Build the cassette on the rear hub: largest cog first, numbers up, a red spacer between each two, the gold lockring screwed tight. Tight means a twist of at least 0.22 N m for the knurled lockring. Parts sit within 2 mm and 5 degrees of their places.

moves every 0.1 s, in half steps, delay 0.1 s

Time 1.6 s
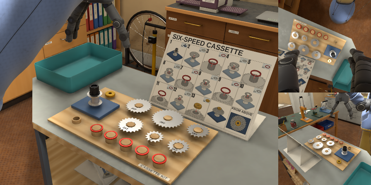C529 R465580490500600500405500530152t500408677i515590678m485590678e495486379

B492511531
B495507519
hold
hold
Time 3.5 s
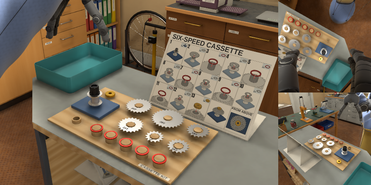C529 R453580498500600501403500522152t500408677i515590678m485590678e486485392

R569510498500496500500t500512500i500489500m500489500e516514486
R589518496500496500500t500510499i500490499m500490499
R600524496500496498500t500507499i500497499m500497499
R601530498t500505500i500496500m500496500
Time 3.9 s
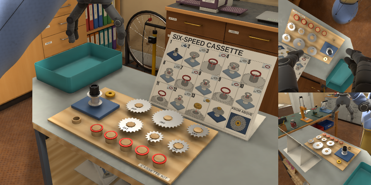C529 R470584498499600500402499520131t500423677i515576678m485576678e488486388

R597532497500496498500t500497501
R597538497t500503502i500491501m500491501
R596544495501496496500t500502500i500497500m500497500
R591552497t500507501i500495501m500495501
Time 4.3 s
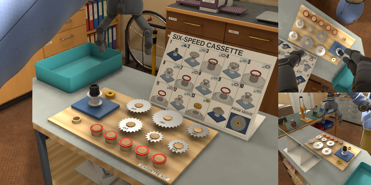C529 R492592497498600500402498517123t500425678i515570679m485570679e494492387

R587558498500498498500t500500499i500502500m500502500
R581566497500496498500t500502500i500498500m500498500
R573574496t500499499i500502499m500502499
R565580497501496496500t500499499
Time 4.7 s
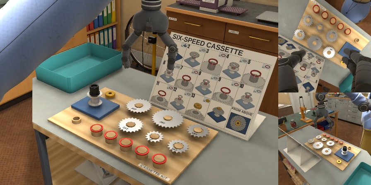C529 R511606497499600500401499515118t500428678i515569679m485569679e500499388

R557588498e540556514
R547592498502496498500e543560512
R539598497502496498500i500501500m500501500
R525594497502496498500
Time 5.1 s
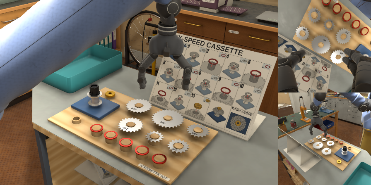C529 R523626497499600500401499512121t500427677i515571678m485571678e508509391

R514588498
R506572499500496498500
R500556498500496498500
R498538500
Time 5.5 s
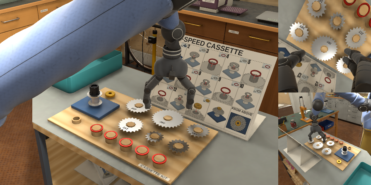C529 R527644497500600499400500509122t500427677i515571678m485571678e513517394

R498524498
hold
R496500497
hold
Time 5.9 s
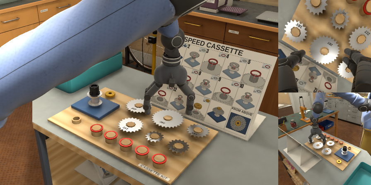C529 R527649497500600500400500509122t500427677i515571678m485571678e514520395

hold
R498496500
hold
R496494499
R494492499
hold
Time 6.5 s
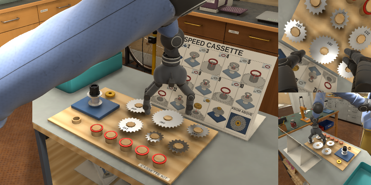C529 R527649497500600500400500509122t500427677i515571678m485571678e514520395

hold
R498496500
hold
R498500500
R500514498
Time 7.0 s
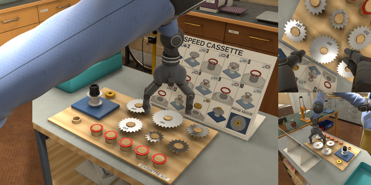C529 R527648497500600500400500509122t500427677i515571678m485571678e514520395

R502526498
R500532498
R498528498
R496518497
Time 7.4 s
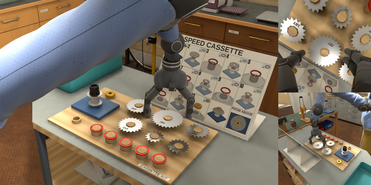C529 R527654497500600500400500509122t500427677i515571678m485571678e515523397

R496508497
R496502497
hold
hold
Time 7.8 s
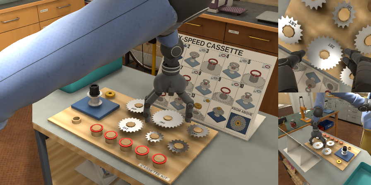C529 R527657497500600500400500509122t500427677i515571678m485571678e516524397

Rt500505500i500495500m500495500
hold
Ri500495500m500495500
Rt500498500i500495500m500495500
R498496500t500500501i500498500m500498500
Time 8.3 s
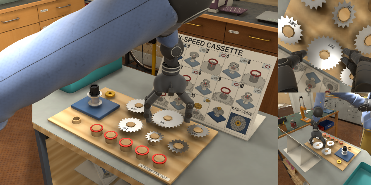C529 R527657497500600500400500509113t500431676i515566678m485567678e516524397

Rt500504501i500497501m500497501
Rt500507501i500496501m500496501
hold
Rt500507500i500494500m500494500
hold
Rt500507500i500494500m500493500
Rm500494500
R498490498
R498482498
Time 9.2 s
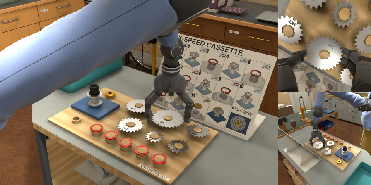C529 R527657497500600500400500509109t500432677i515563678m485564678e516524397

R496472499502500498500
R490460501
R475446507502500500500
R458434514502500500500
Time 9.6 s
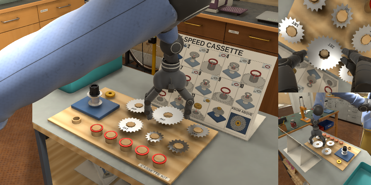C529 R527652497501600501400501509109t500432677i515564678m485564678e515522395

R436436521502500500500
R419442527502500500500
R411452532502500500500
R408462534
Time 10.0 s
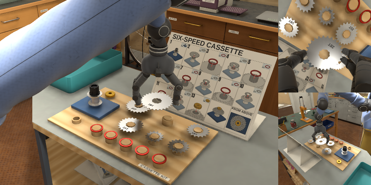C529 R514640502501600503400500509109t500432677i515563678m485564678e511515396

R404470533502498500500
R404474533
R403478533504500501500
R403484533e484494542
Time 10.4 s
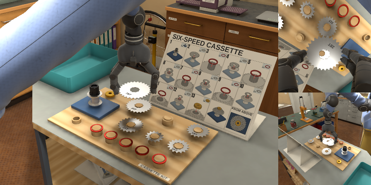C529 R494633510501600504400501508109t500432677i515563678m485564678e505509403

R402490535
R404494535502500502500
R411498532504500501500
R424502526e498518540
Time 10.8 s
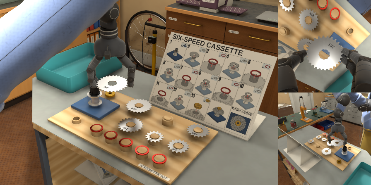C529 R474632517502600505400501509109t500432677i515563678m485564678e499505414

R439508520e513536534
R456512514504500503500e510530528
R471512508e506518517
R483508504
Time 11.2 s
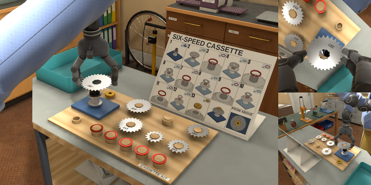C529 R460634522502600507400501509109t500432677i515563678m485564678e498508421

R492504501
hold
hold
hold
